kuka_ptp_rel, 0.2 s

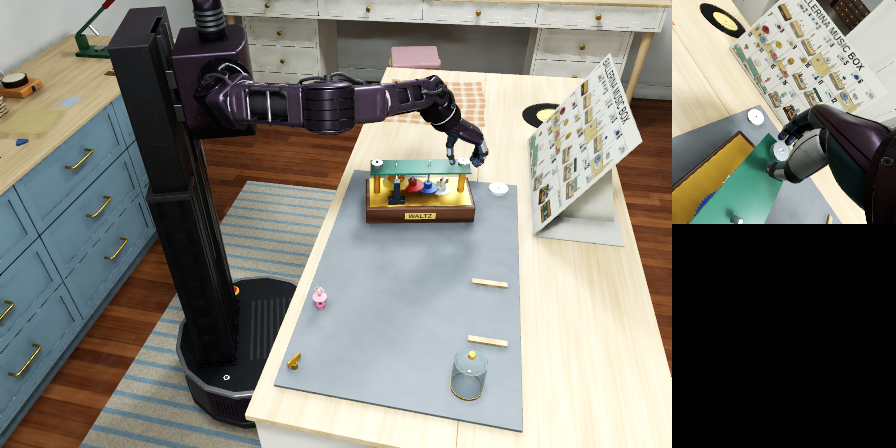R joints 114 48 -123 96 73 -49 56, 594 -224 1022, 0 0 -100, 100 2 0, 33, tips 13 16 104, 17 62 105, 3 63 105, -11 63 102, -23 64 91. Torso joints 677. Base. Camera 245 -1234 1704, 4 77 -64, 99 -9 -5

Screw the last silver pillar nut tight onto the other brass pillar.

GRIP(17.3)
SET_thumb({thumb_x -0.4, thumb_y 7.9, thumb_z 0.0})
SET_index({index_x -0.3, index_y -6.0, index_z 0.2})
SET_middle({middle_x 0.0, middle_y -6.0, middle_z 0.1})
SET_ring({ring_x 0.0, ring_y -5.6, ring_z 0.0})
SET_little({little_x 0.7, little_y -4.7, little_z 0.1})
